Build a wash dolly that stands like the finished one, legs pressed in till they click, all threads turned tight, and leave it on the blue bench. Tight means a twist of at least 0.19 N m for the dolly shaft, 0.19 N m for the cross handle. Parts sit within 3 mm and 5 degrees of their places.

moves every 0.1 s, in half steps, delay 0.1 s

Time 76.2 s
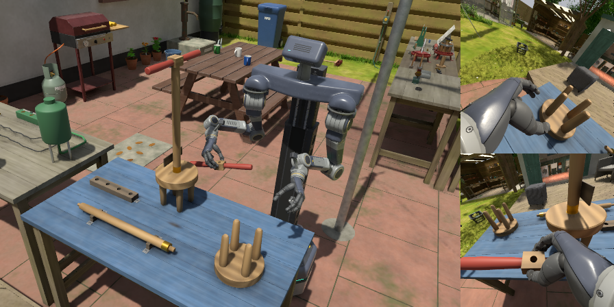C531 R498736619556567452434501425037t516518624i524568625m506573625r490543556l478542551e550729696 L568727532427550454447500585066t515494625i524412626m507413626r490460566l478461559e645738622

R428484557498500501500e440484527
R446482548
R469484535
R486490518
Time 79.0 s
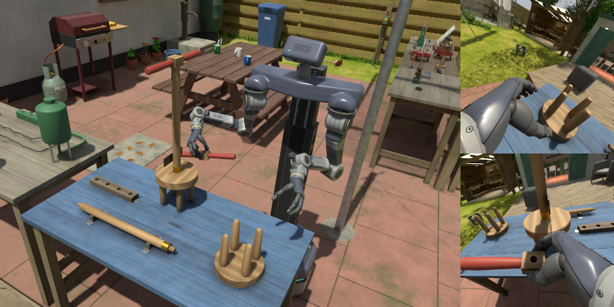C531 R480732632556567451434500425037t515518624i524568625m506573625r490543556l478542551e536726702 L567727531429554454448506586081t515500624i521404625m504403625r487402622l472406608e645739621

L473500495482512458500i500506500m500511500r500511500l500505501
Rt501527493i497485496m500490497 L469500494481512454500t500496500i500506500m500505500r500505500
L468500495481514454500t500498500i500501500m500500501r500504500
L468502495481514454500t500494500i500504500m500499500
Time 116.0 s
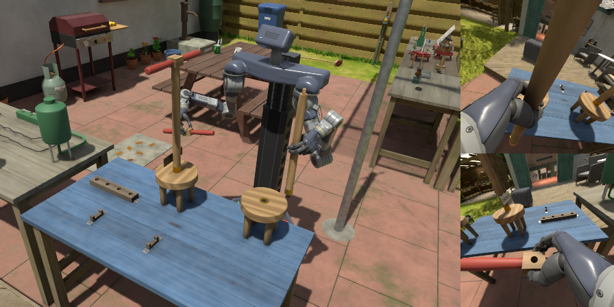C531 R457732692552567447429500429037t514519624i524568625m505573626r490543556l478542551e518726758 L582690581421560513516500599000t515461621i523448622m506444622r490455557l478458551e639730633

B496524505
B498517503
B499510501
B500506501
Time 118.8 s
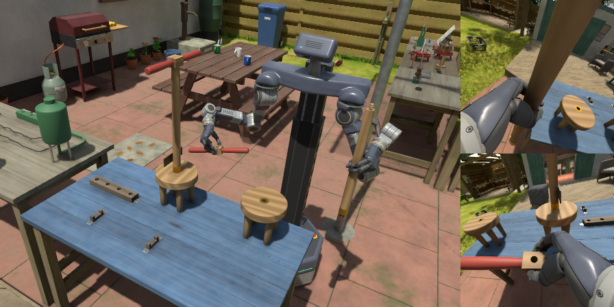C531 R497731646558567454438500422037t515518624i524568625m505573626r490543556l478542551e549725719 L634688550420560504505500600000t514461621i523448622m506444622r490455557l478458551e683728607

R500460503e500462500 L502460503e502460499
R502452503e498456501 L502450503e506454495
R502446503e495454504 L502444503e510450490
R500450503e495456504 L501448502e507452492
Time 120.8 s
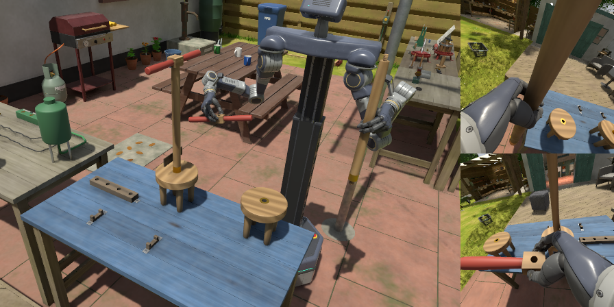C531 R497684646558567454438500422037t515518624i524568625m505573626r490543556l478542551e548677719 L634641550420560504505500600000t514461621i523448622m506444622r490455557l478458551e683681606

R500458503m501490497e500460500 L502458503t495478490m499508495e500458500
R501458502e500460500 L502456503e502458499
R501458502e500460500 L502456503e502458499
R502458503e500460500 L501458504e503458500
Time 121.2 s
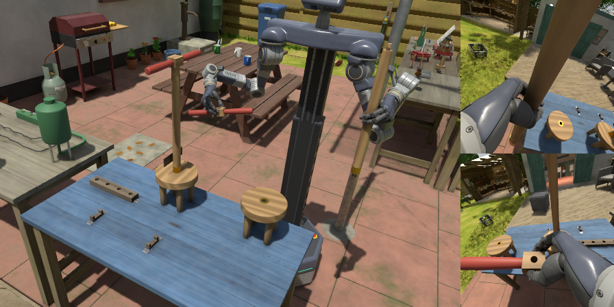C531 R497675646558567454438500422037t515518624i524568625m506573625r490543556l478542551e548668719 L634632549420560504505500600000t514461621i523448622m506444622r490455557l478458551e683671606

R501464504e502462499 L501462504e498462504
R501472504e505464496 L502470503e492468509
R501480502e503476498 L502480503e493480508
R501490502 L502488503e501492502
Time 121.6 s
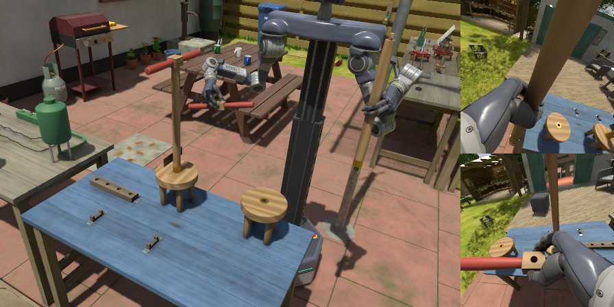C531 R497668646558567454438500422037t514518624i524568625m507573625r490543556l478542551e549662719 L634625550420560504505500600000t514461621i523448622m506444622r490455557l478458551e682666607

hold
hold
hold
L480504498496498501500
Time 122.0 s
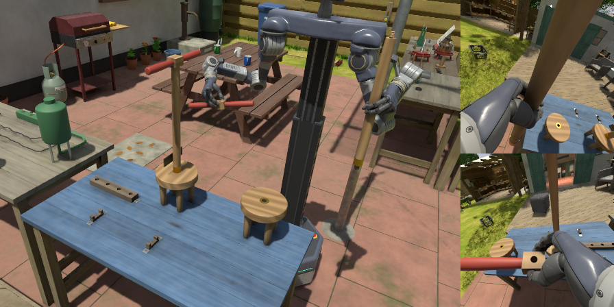C531 R497667646558567453437500422037t514518624i524568625m507573625r490543556l478542551e549661718 L634624550420560504505500600000t514461621i523448622m506444622r490455557l478458551e682665608

L457512491492494503500
L434518481489492506500
L418518470487488506500
L409518462487484506500
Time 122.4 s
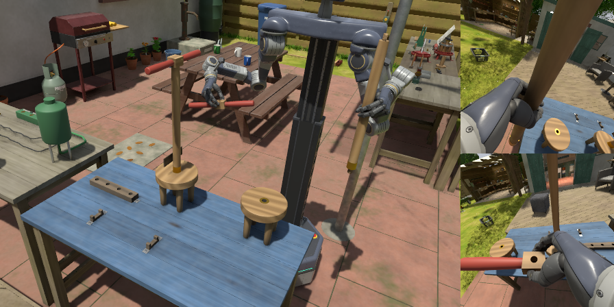C531 R497667646558567453438500422037t514518624i524568625m507573625r490543556l478542551e549661718 L625627546418558498501505600000t514461621i523448622m506444622r490455557l478458551e675668611

L408516461487482506500
L408516463488482504500
L408516468489480506500
L407516472491476507500
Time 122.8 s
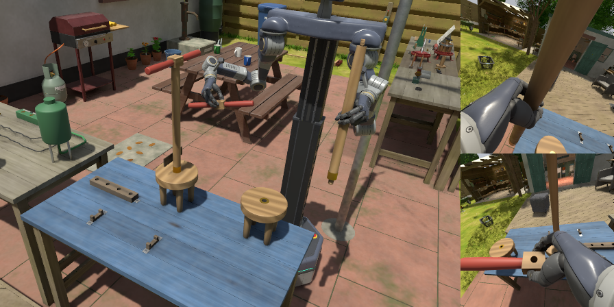C531 R497667646558567454437500422037t514518624i524568625m507573625r490543556l478542551e549661718 L604632537418554483489514598000t514461621i523448622m506444622r490455557l478458551e665672613

L401516478492472506500
L398518486495470504500
L397522495497466502500e460488450
L398526506501462504500e447480440
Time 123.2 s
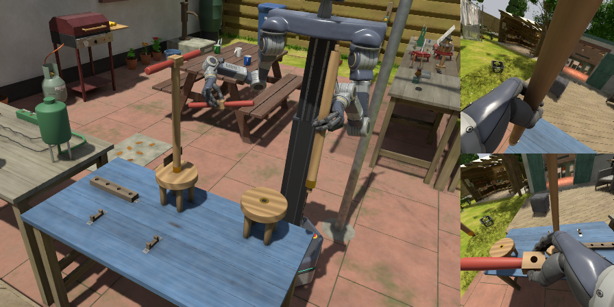C531 R497667646558567453437500422037t514518624i524568625m507573625r490543556l478542551e549661719 L582637530421550465469517594000t514461621i523448622m506444622r490455557l478458551e658672610

L401528514504458505500e427472433
L407534525508454504500e405464437
L416540533512452503500e389458453
L430548537515452503500e389458475
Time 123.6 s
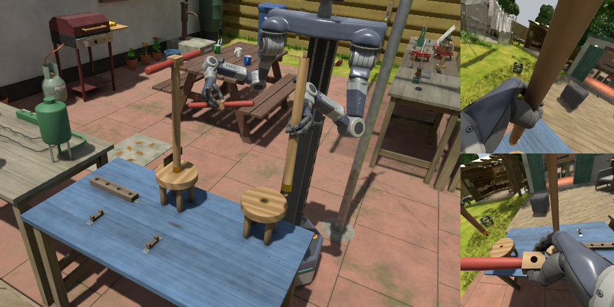C531 R497667646558567453437500422037t514518624i524568625m507573625r490543556l478542551e549661718 L560645532434549443442513580000t514461621i523448622m506444622r490455557l478458551e642666597

Rt504527493 L447554536518456504500e398460494
L470552526515464503500
L488546514512474503500
L501538507508486501500
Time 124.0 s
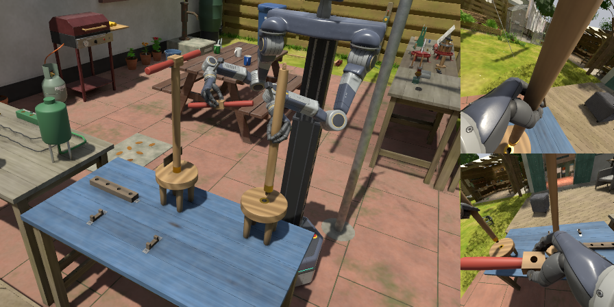C531 R496667646558567453437500422037t515518624i524568625m507573625r490543556l478542551e549661719 L548657538454555430418504557000t514461621i523448622m506444622r490455557l478458551e621658594

L505526503
L504512502
hold
hold
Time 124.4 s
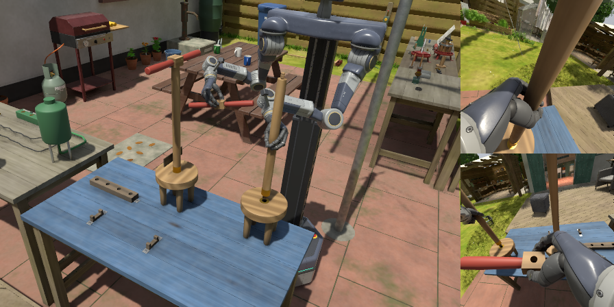C531 R497667646558567453438500422037t515518624i524568625m507573625r490543556l478542551e549661719 L547664539458557429415502552000t514461621i523448622m506444622r490455557l478458551e619658596

hold
L504496502
hold
L508496501
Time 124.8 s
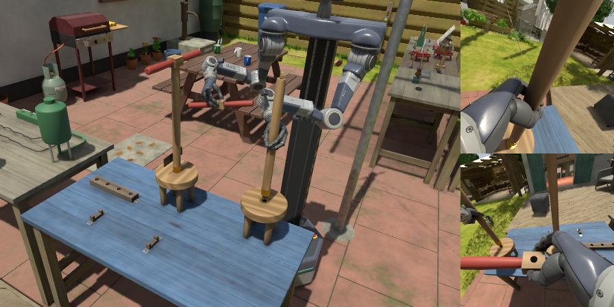C531 R496667646558567453438500422037t515518624i524568625m507573625r490543556l478542551e549661719 L547664539458557430415502552000t514461621i523448622m506444622r490455557l478458551e619658596

hold
hold
hold
L502502503
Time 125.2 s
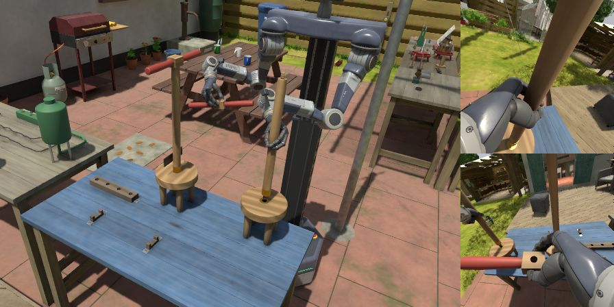C531 R497667646558567453438500422037t515518624i524568625m507573625r490543556l478542551e549661719 L548663539458557430415502552000t514461621i523448622m506444622r490455557l478458551e619658596

L501508504
L502512503
L504512502
L504512502
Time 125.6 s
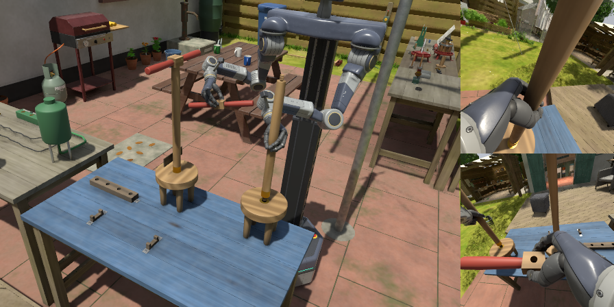C531 R496667646558567453438500422037t515518624i524568625m507573625r490543556l478542551e549661719 L547666539458557430415502552000t514461621i523448622m506444622r490455557l478458551e619658596

L504512502
L507512502503500500500
L507512502
L504506502
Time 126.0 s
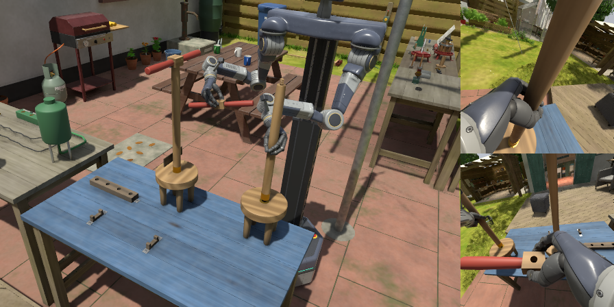C531 R496667646558567453438500422037t515518624i524568625m507573625r490543556l478542551e549661719 L548670539457558430415501552000t514461621i523448622m506444622r490455557l478458551e620659597

hold
hold
L504502502500512500500
L504502502500526500500
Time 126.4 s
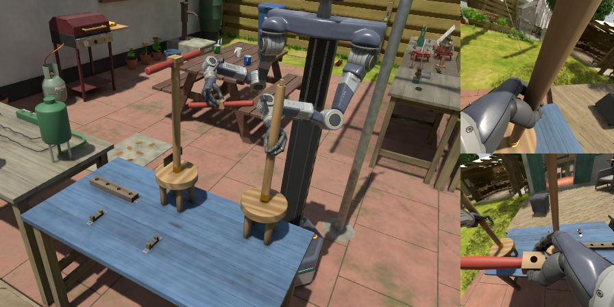C531 R496667646558567453438500422037t515518624i524568625m507573625r490543556l478542551e549661718 L547670539455558432417501555000t514461621i523448622m506444622r490455557l478458551e622660597

L502502503501538502500
L502502503501544502500
L502502503500548500500
L502502506500552500500e569526517
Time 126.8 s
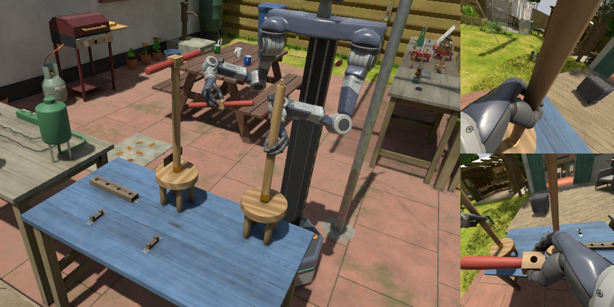C531 R497667646558567453438500422037t515518624i524568625m507573625r490543556l478542551e549661718 L546670540436558449438501579000t514461621i523448622m506444622r490455557l478458551e635666600

L502502506501552502500
L502502506501554502500
L503504508500554500500
L503504508500554500500
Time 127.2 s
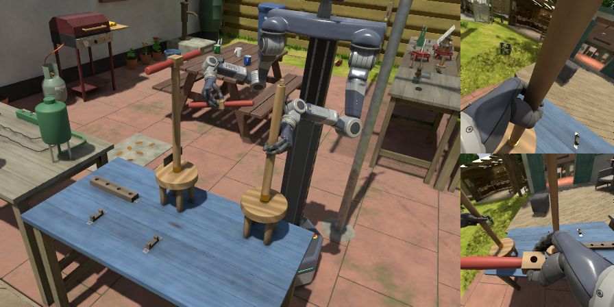C531 R497667646558567453438500422037t515518624i524568625m507573625r490543556l478542551e549661719 L545670542423558475469500595000t514461621i523448622m506444622r490455557l478458551e645670604

L503502508501554502500e543500499
L505502506501552502500e542492482
L505502506501552502500e541484465
L505502506501554502500e542474449
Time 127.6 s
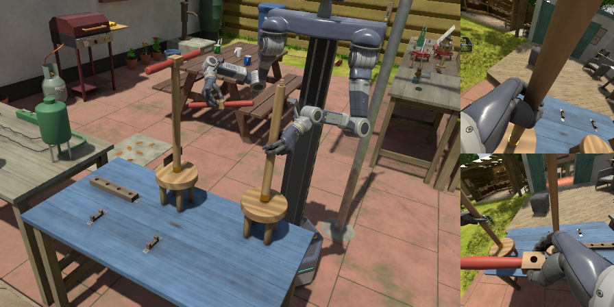C531 R497667646558567453438500422037t515518624i524568625m507573625r490543556l478542551e549661718 L545670545419558506508500600000t514461621i523448622m506444622r490455557l478458551e653670603

L506502508500554500500e542462434
L506504508500554500500
L508504507503554500500
L508504507503552500500
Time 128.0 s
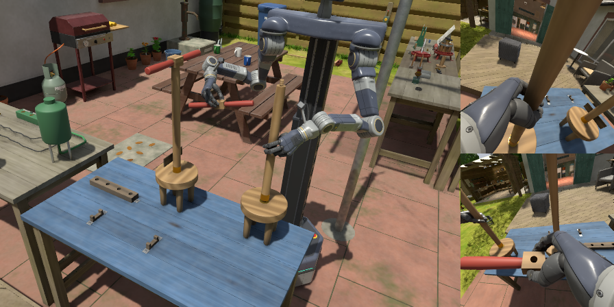C531 R497667646558567453438500422037t515518624i524568625m507573625r490543556l478542551e549661718 L546670547428558538547501588000t514461621i523448622m506444622r490455557l478458551e662662590

L507502505500546500500
L507502505501542502500
L508502504501536502500
L507502505501530502500
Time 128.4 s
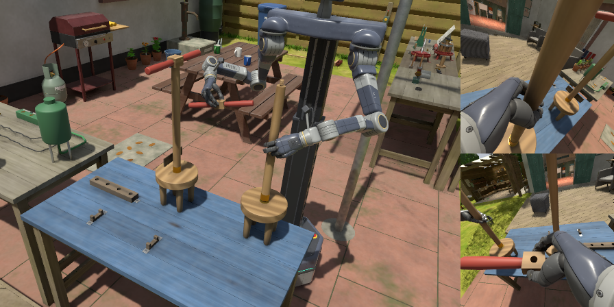C531 R496667646558567453437500422037t515518624i524568625m507573625r490543556l478542551e549661719 L547670548444558560573501568000t514461621i523448622m506444622r490455557l478458551e660654579

L505502503503518500500
hold
hold
R509490493497500490500 L505502503500500500500t496483493i499504499m500506496r500501499
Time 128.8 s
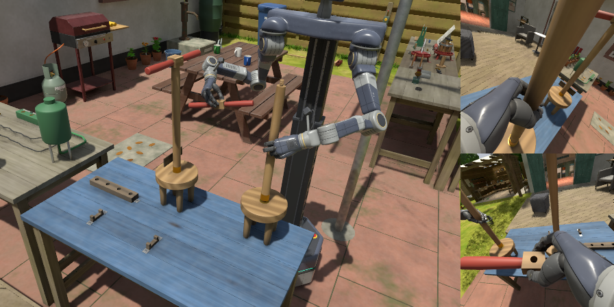C531 R496667646558567453438500422037t515518624i524568625m507573625r490543556l478542551e549661719 L548670549451557566580501560000t514461621i523448622m506444622r490455557l478458551e657651576

R518482481491502476500 Lt498494498i500501500m500502499r500501500
R526476472488502466500 L504502502t500501500i500499500m500499500r500500501
R536470464485502458500 Lt500502500i500499500m500498500r500500501
R545464460484502454500 Lt499503500i500497500m500497500r500500501
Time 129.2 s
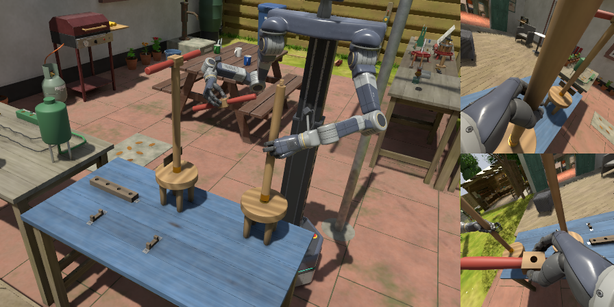C531 R501663641569551449437507422037t515518624i524568625m507573625r490543556l478542551e548661717 L548670549451558565580501560004t515463622i523447623m506442623r490455557l478458551e657651576

R550460460486502453500t504527493m499490496 Lt499503500i500496500m500496500r500500499
R556460461487502451500 Lt500516502i501482501m500485501r500502503l500502503
R560458460489502450500 L506498501t500524502i501473502m500474501r500505506l500501503
R565456459489500450500 L514486489t501524502i500473502m500474501r500503505l500501504
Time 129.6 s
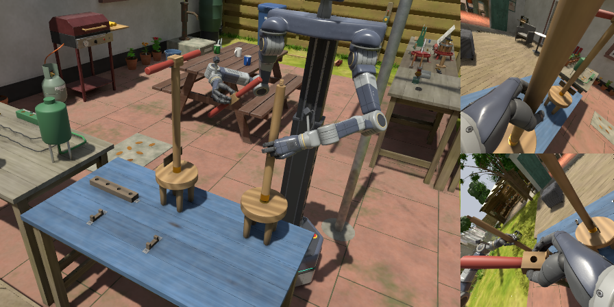C531 R514652630582512444442524422037t516518624i524568625m506572625r490543556l478542551e555666710 L548670548451557566580500560034t515477623i524430625m506427624r490457560l478459553e657651576

R566456458490498449500 L523472474t500516501m500485501r500501503
R566454458493496449500t503527493i499485496m499491498 L530464464m500496500r500500502l501502504
R568452457493496449500 L533462458t500503500i500498500m500501500r500501503e511472479
R568452454494496451500 L536462459m500501500l501501503
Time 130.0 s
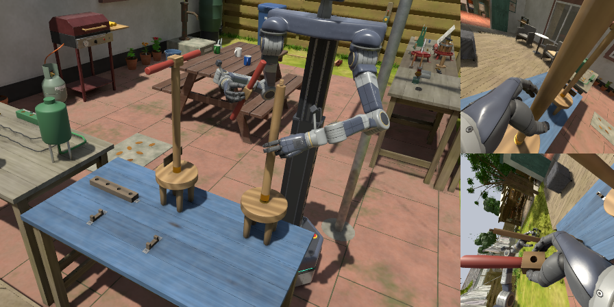C531 R527642621581480445455537419037t516518624i524568625m505572625r490543556l478542551e562668706 L553665542451557566580500560065t514493624i523414625m506412625r490459564l478461557e658649574

R570450453496494450500 L539464459498502501500
R570448453498492448500 L556474458497502502500
R566448451499490450500e493488523 L576488458496502501500l500500501
R565446446502490450500e480496513 L589500461
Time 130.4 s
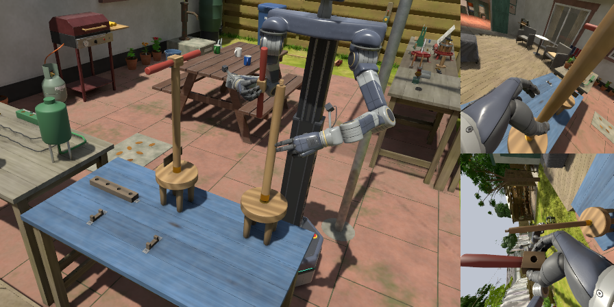C531 R543628609568445451479550416037t516519624i525568626m505573625r490543556l478542551e566664713 L566658531451558565581502559065t515493624i524413625m506413625r490460566l479461559e663643571

R564444445503488452500 L588506466502500499500
R559444443503486452500t502527493 L571504474
R555444441503484452500 L549500484503498500500e520490497
R550444438504482453500 L523500494e513492497
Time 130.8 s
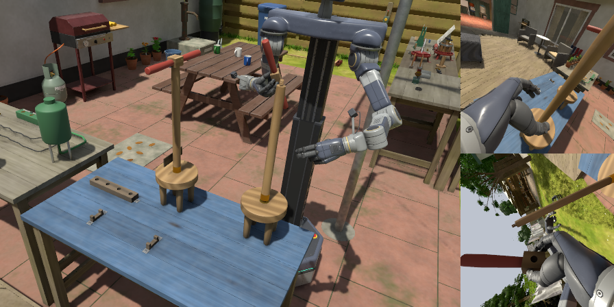C531 R555614596548424456508554416037t516519624i525568626m505573625r490543556l478542551e560667708 L582659525451557565580501560065t515493624i524413625m506413625r490460566l478461560e669642571

R543444435506482452500 Le500496497
R536444433507480454500
R531444432507478454500
R523446429507478454500
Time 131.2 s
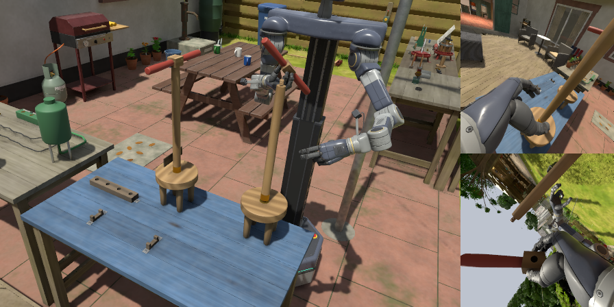C531 R562601581524413458540548422037t516519624i525568626m505573625r490543556l478542551e557674688 L583659524451557566580501560065t515493624i524413625m506413625r490460566l478461560e669642571

R516448426507476457500
R505452425507474457500
R493456424507474457500
R482462422508474458500t501527493i497485495m501491497
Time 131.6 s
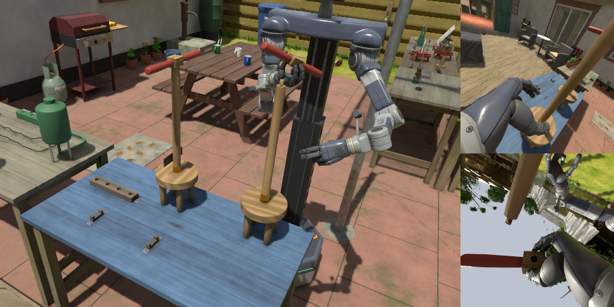C531 R563592566505410457565535433037t516519624i525568626m505573625r490543556l478542551e559675670 L583659524450557566580501560065t515493624i524413625m506413625r490460566l478461560e669642571

R471470424508472458500
R464486432506472459500
R461502441505474461500
R469518461505478468500
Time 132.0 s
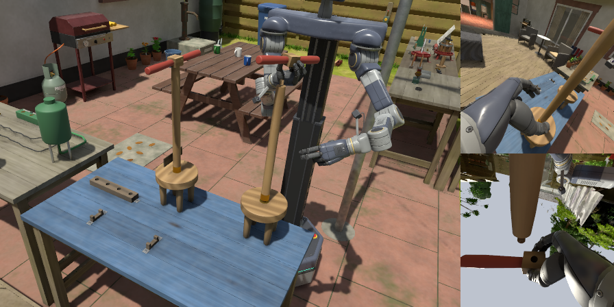C531 R556587549486414451586514451036t515519624i525568625m506572625r490543556l478542551e561670650 L583659524450557566580501560065t515493624i524413625m506413625r490460566l478461560e669642571

R481528482503484478500
R490530497501492489500
R498524504
R501512504
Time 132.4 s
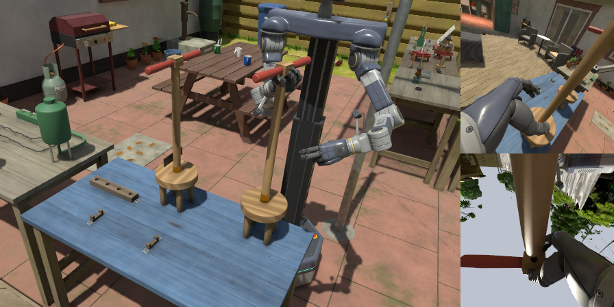C531 R552593544479417448592502460036t515519624i525568625m506572625r490543556l478542551e562669648 L583659524450557566580501560065t515493624i524413625m506413625r490460566l478461560e670642571

R500504503 L500498503
hold
hold
hold
